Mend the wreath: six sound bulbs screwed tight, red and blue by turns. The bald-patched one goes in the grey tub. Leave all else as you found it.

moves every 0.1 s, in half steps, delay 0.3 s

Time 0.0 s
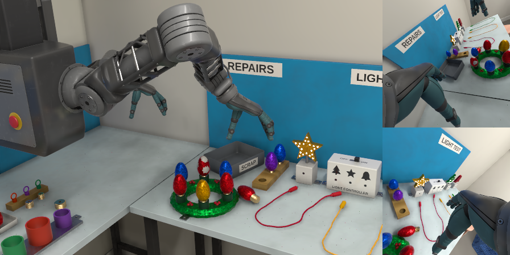C521 R536635581501600501600500497096t515488623i521606624m504606625r487607622e494543502 L453638657503600498401503490096t515512623i521394624m504394625r487393622e347630675

hold
R500494500 L500494500
R500482500e500482500 L500482500e500482500
R500464500e500464500 L500464500e500464500
R500452500e498454500 L500452500e502454500
R500448500e496454497 L500448500e504454503
R500452500e498456500 L500452500e502456500
R500456500e500456500 L500456500e500456500
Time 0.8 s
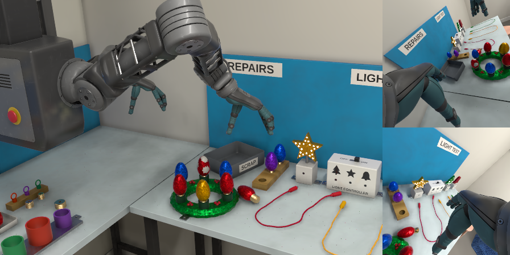C521 R536629581501600501600499497096t515488623i521606624m504606625r487607622e494539502 L453633657503600498401503490096t515512623i521394624m504394625r487393622e348626675

R500460500e502458500 L500460500e500458500
R500470500e506462503 L500468500e496462497
R500486500e508478503 Le496476497
L500498500
hold
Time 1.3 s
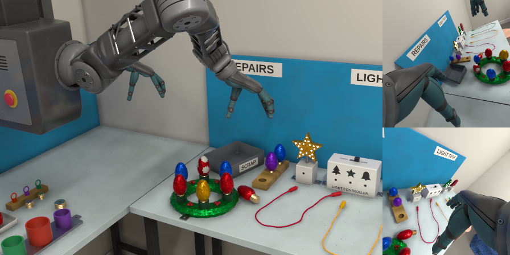C521 R536617581501600501600499497096t515488623i521606624m504606625r487607622e493527502 L453621657503600498401503490096t515512623i521394624m504394625r487393622e348614675

hold
hold
hold
Rr500499500
Ri501500500m501500500r500482501
Ri502500500r501452490
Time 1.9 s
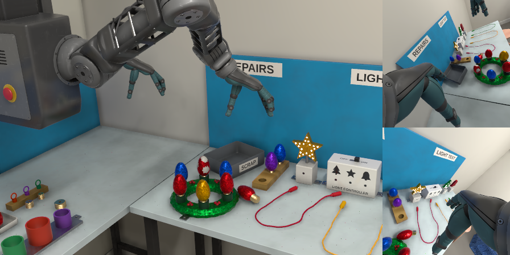C521 R536616581500600501600500497096t515488623i521606624m504606625r487607622e494524502 L453620657503600498401503490096t515512623i521394624m504394625r487393622e347611675

Ri502500500m502500500r502438461
Rr502457449
Rr502483462
Rr501498481
Rr500500492
R500500502t500504501i500494501m500495500
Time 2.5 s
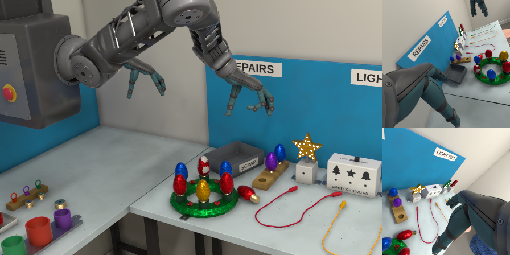C521 R536616581501600501600500497096t515488623i523605624m506606625r489542586e494524502 L453620657503600498401503490096t515512623i521394624m504394625r487393622e347611675

R495508507t500512501i500485501m500488500r500500498
R485518516i501486501m500488500
R472538532t500513500i501489500m500488500
R462552544t500511500i500496500m500488500
R460554546t500506500i500496500m500495500
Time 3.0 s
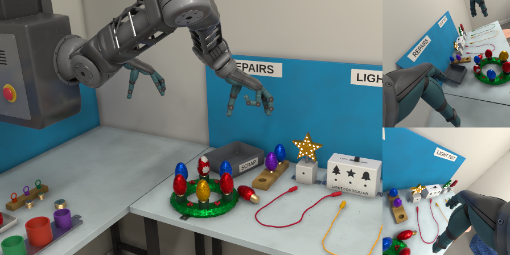C521 R535616582501600501600499497091t515493624i523598626m506601625r490540566e495525502 L453620657503600498401503490096t515512623i521394624m504394625r487393622e347611675

R465546540t500505500i500496500m500495500
R469542537t500507500r500500499
R472540532t500502500i499500500m500499500r500500501
R477534524i500499500m500499500r500500501e501678492
R480528521e486662498
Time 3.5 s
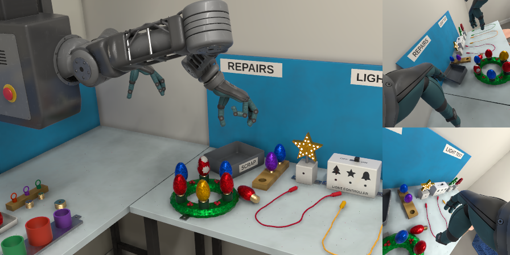C521 R527627591500600501600500497064t515507624i524587626m506587625r490540566e507544508 L453620657503600498401503490096t515512623i521394624m504394625r487393622e347611675

R480526523i500499500e485620514
R480526523r500500499e488584522
R480526523e490566525
R474536530e486572534
R462556546500502500500e479594551
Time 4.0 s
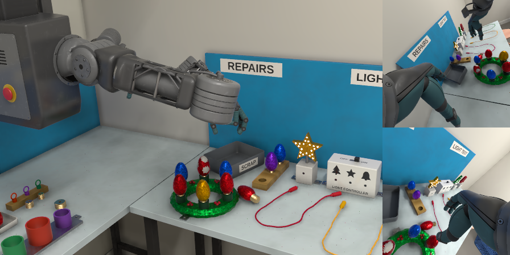C521 R520637599500600500600500497059t515510624i524584626m506584625r490540567e508584508 L453620657503600498401503490096t515512623i521394624m504394625r487393622e348611675

R447572560e472602566
R442576565
R447574560
R457572549
R469566535
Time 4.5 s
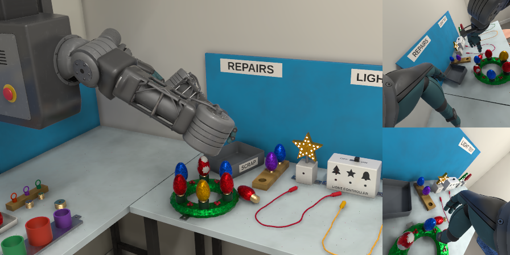C521 R511650609500600500600500497059t515510624i523584626m506584625r490540566e503606520 L453620657503600498401503490096t515512623i521394624m504394625r487393622e348611675

R482558519
R493546507
R498532500
R500518500
hold
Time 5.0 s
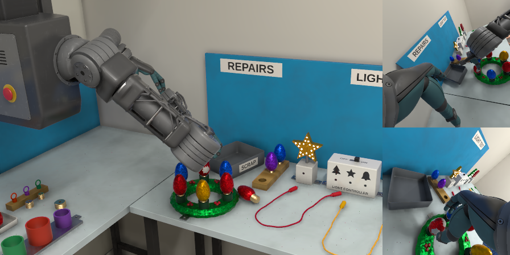C521 R500668621500600500600500497059t515510624i523584626m506584625r490540566e495621532 L453620657503600498401503490096t515512623i521394624m504394625r487393622e348611675

hold
R500500500
hold
R500502500t500503500i500499500m500499500
R500504500t500512499i500495499m500494499r500500499
R500508500t500504500i500498500m500498500r500500501
R500514500t500499500r500500501
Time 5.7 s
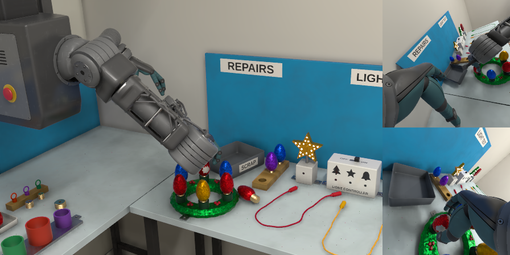C521 R500673621500600500600500497059t515510624i523584626m506584625r490540566e494622532 L453620657503600498401503490096t515512623i521394624m504394625r487393622e347611675

R500520500t500503500i500495500m500496500
R498522500500500502500t500504500i500495500
R498520500i500495500m500495500e502498500
R500514500t500498500i500495500m500495500
Ri500495500m500495500
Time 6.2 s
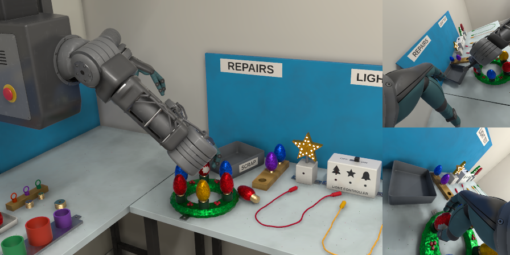C521 R500676621500600500600500497047t515516624i523579625m506579625r490540566e493623532 L453620657503600498401503490096t515512623i521394624m504394625r487393622e347611675

R500502500i500495500m500495500
Ri500495500m500495500
Rt500505500i500498500m500499500r500500499
Rt501516498i499494498m500494498r500500497
R498502500500494500500t502528494i499488497m500489496
R498500500500486500500t503537488i498481494m500482493r500500497
R500500500500470500500i498480494r500500497
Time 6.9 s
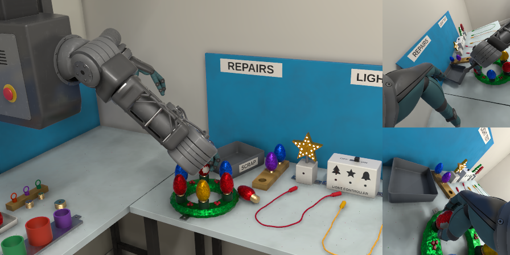C521 R500678621500600500600500497040t515516624i524571626m506571626r490540566e493623532 L453620657503600498401503490096t515512623i521394624m504394625r487393622e347611675

R500500500500446500500t502537487i498478493m499480492r500500497
R500498502500424500500r500500497
R499498504500404500500t498537487m500482493r500501497
R497500504502392500500
R496500501502390500500t497538486r500501497
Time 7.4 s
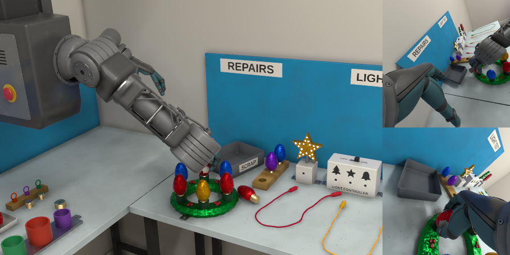C521 R500679620500600500598500519035t520520624i523571625m505569625r490540561e496618527 L453620656503600498401503490096t515512623i521394624m504394625r487393622e347611675

R496500501500398500500t498534489i498481495m500484494
R496500499500414500500t500538486i497479494m500481492r500501498
R496502499502426502500e525444506
R498502500502432502500r500502499e526448517
R500502498500440500500t505537487
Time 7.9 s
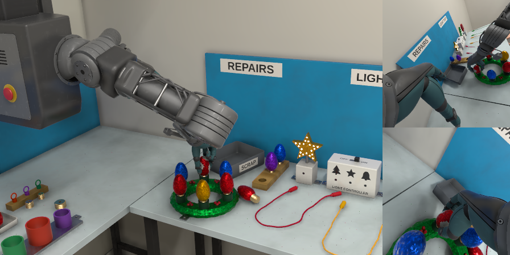C521 R500679621500600499544501590035t515520624i524571625m506570625r490542557e507597516 L453620657503600498401503490096t515512623i521394624m504394625r487393622e347611675

R500502498500448500500e515474521
R500502498500450500500
R500502498500450500500
R498502498498446500500
R500502498498440500500
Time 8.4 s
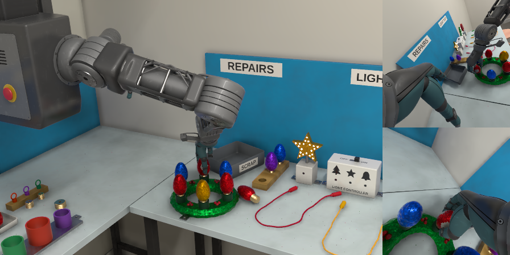C521 R500678621500600500486500599035t513520624i524571625m506571625r490544555e512586519 L453620657503600498401503490096t515512623i521394624m504394625r487393622e347611675

R500502498500434500500
R500502498500426500500t505538486
R500502498500408500500
R500502500498394500500e502532580
R500502500498390500500
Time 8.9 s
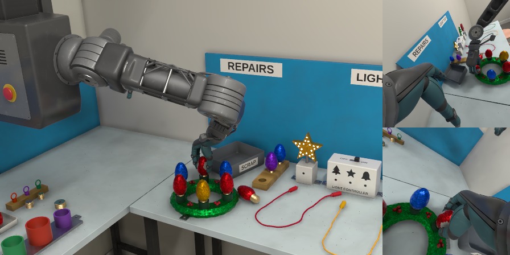C521 R500678621500600500444500583035t514520624i524571625m507571625r490544555e513588525 L453620657503600498401503490096t515512623i521394624m504394625r487393622e347611675

R500500498498390500500
R500502498498390500500
R500502498498388500500e489510587
R500500498500390498500
R500500500500396498500
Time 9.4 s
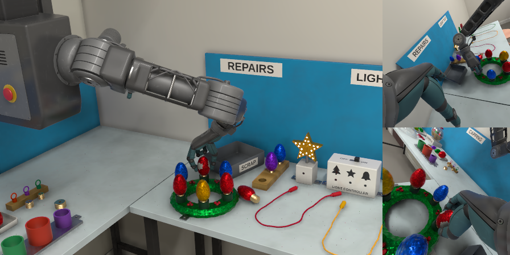C521 R500678621500600501400500499035t515520624i524571625m506571625r490544555e513595544 L453620657503600498401503490096t515512623i521394624m504394625r487393622e348611675

R500500500498410500500
R500500500498430500500t502522494i498488497m499489496e494492535
R500500500500454500500t500502500i500499500m500499500
R500502500500478500500t500498500i500502500m500502500
R500502500500504500500t500497500i500504500m501504500
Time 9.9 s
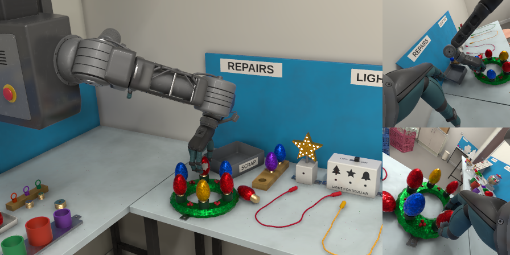C521 R500678621499600500443500418035t515520624i524571625m506571625r490544555e510597562 L453620657503600498401503490096t515512623i521394624m504394625r487393622e348611675

R502500500500528500500t500492500i500509500m500509500r500499502
R500500500500554500500i500509500m500510500r500499505
R500500500500576500500t500496500i500505500m500506500r500499505
R500502498500594500500t499500500m500501500r500499505
R500500498500604500500t500502500r500499505e513496435
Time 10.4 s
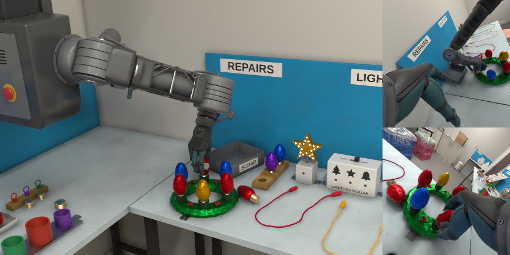C521 R500678621499600500453500412045t515515624i524576625m507576625r490543556e510596564 L453620657503600498401503490096t515512623i521394624m504394625r487393622e347611675

R500500500500608500500r500499504
R500498500500610500500t500501500r500499503
R498500500502610500500r500499502
R498500500502610500500e506470410
R500500500502608500500
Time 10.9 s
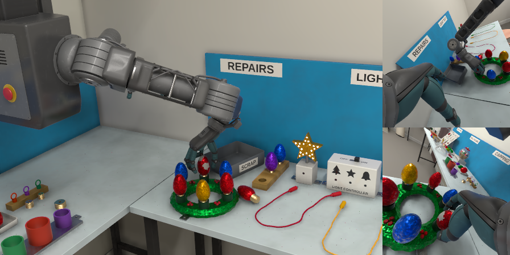C521 R500678621500600500403500477053t515512624i524581625m506581625r490541564e512596550 L453620657503600498401503490096t515512623i521394624m504394625r487393622e347611675

R500498500502600500500
R498500500502584500500
R498500500502570500500
R498500500502564500500
R498498500502558500500
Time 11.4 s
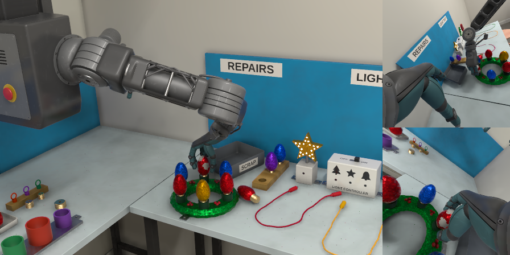C521 R501678621501600499427501569053t515513624i524581625m506581625r490540566e513589528 L453620657503600498401503490096t515512623i521394624m504394625r487393622e347611675

R498500500502554502500
R498500502500552502500e492508478
R498500502500552500500
R498500500500558500500e482532477
R502498502500564500500
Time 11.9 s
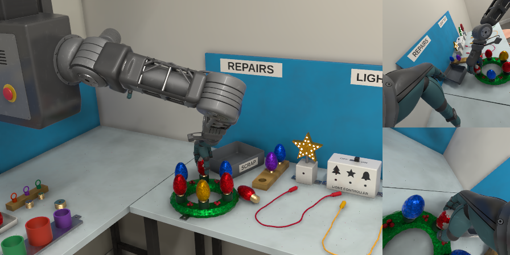C521 R500678620500600500477500597053t515513624i524581625m506581625r490540566e512585520 L453620657503600498401503490096t515512623i521394624m504394625r487393622e347611675

R504502501500570500500e480544488
R504498503502580498500
R502500500500596498500
R500500500500606500500
R500500502500610500500t500501500i500499500m500499500
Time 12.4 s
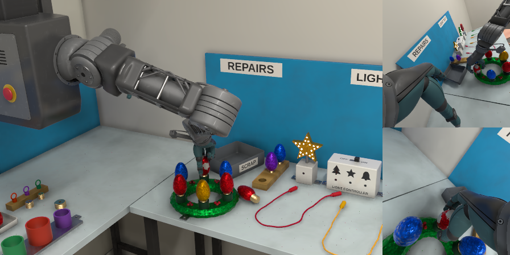C521 R500678621499600499531501595053t515513624i524581625m506581625r490540566e508593516 L453620657503600498401503490096t515512623i521394624m504394625r487393622e347611675

R500500500500602500500t500505500i500495500m500495500
R498500500498588500500
R498502500498566500500t500505500i500495500m500495500e469552551
R500500502498542500500t500504500i500495500m500495500
R500500500498522500500t500504500i500495500m500495500
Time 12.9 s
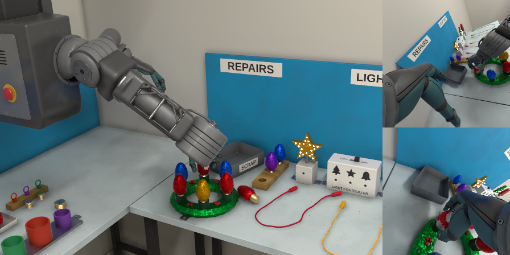C521 R500678621499600501592501540052t515513624i524581625m506580625r490540566e498615524 L453620657503600498401503490096t515512623i521394624m504394625r487393622e348611675

Rt500499500i500495500m500495500
Rt500501500i500499500m500499500
Rt501517497i499493499m500493498r500500498
Rt503533491i498486496m499486495r500500497
Rt504540485i498481494m499481492
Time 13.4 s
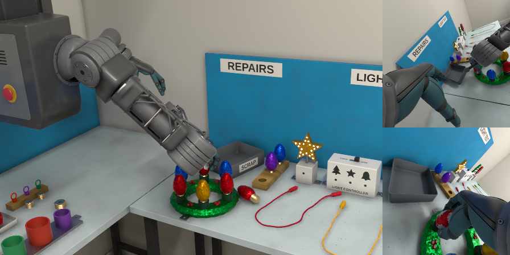C521 R500678621500600500600500497040t515518625i524573626m506573626r490540566e493623532 L453620657503600498401503490096t515512623i521394624m504394625r487393622e348611675

R500500500500498500500t504536487r500500497
R500500500500490500500t504535488m500481493r500500497
R500500500500476500500t503533489i497482495m500482494
R500500500500452500500t503532490i497483496m499483494r500500497
R500500502500430500500t503531490i498484496
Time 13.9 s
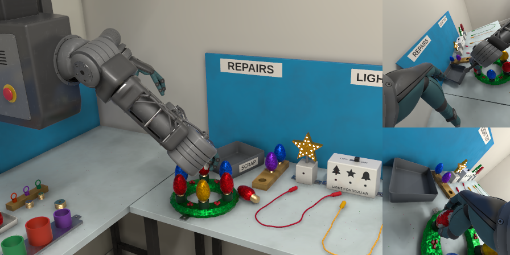C521 R500678621500600500600500498035t515521624i524571625m506572625r490540563e493623532 L453620657503600498401503490096t515512623i521394624m504394625r487393622e347611675

R500500500500410500500m500484495r500501497
R500500500500398500500t502530491
R500500500500392500500r500501498e544400457
R498500502500394500500
R498500500502408502500
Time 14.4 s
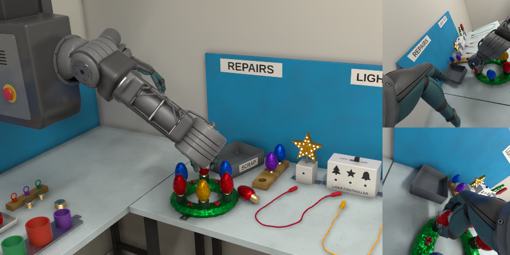C521 R500678621500600499589500546036t515521624i524571625m506572625r490541558e500612522 L453620657503600498401503490096t515512623i521394624m504394625r487393622e347611675

R498502500502424502500t502529491i497485496r500501499
R496502499500432502500e522454512
R498502500500438500500e523458522
R498502500500446500500
R498502500500448500500e512484522
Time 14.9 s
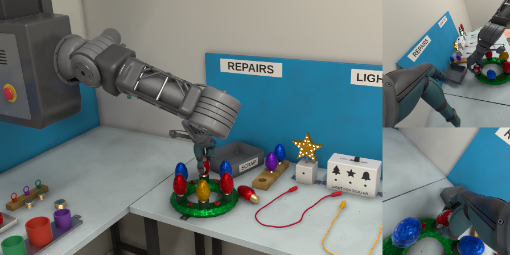C521 R500678621500600500521500598036t515521624i524571625m507572626r490542556e508592515 L453620657503600498401503490096t515512623i521394624m504394625r487393622e347611675

R498502500500448502500
R500502500500446500500
R498502500498440500500
R498502500498436500500
R498500500500428500500
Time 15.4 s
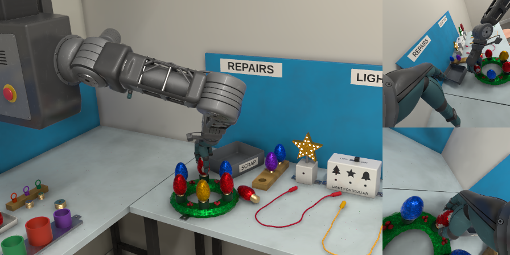C521 R500678621500600500470500596036t515520624i523571625m507572626r490543556e513585521 L453620657503600498401503490096t515512623i521394624m504394625r487393622e347611675

R498502500500412500500
R498502500500396500500
R498500500498390500500e499532587
R500502500498390500500
R500502500498390500500
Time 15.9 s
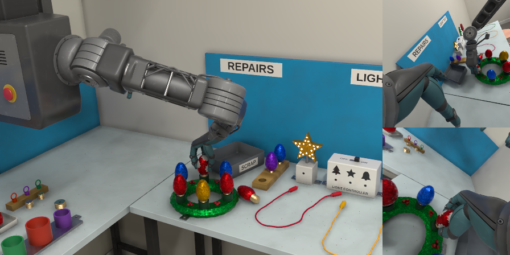C521 R500678621500600500419500559036t515520624i523571625m507571625r490543556e513591529 L453620657503600498401503490096t515512623i521394624m504394625r487393622e347611675

R500502500498390500500e489512587
R500502500498388498500
R500502500498392498500
R500500500498406498500e491496551
R500500500500424498500t501519496i499490498m499490497
